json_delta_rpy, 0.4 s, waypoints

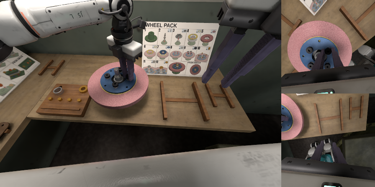R 300 -211 303, 0 0 -100, -42 -91 0, 35. L 492 19 150, 0 0 -100, -70 -71 0, 27. Base. Head -5 54. Camera 143 -7 484, 58 -6 -81, -9 -100 0

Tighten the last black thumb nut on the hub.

{"right": {"position": {"x": 0.1, "y": 0.0, "z": -0.1}}, "left": {"position": {"x": 0.8, "y": -0.3, "z": 1.0}, "rotation": {"roll": 0.0, "pitch": 0.0, "yaw": 1.0}, "grip": 0.32}, "base": {"forward": 0.2, "left": 0.0, "turn_left": 0.0}, "head": {"pan": -0.1, "tilt": 0.0}}
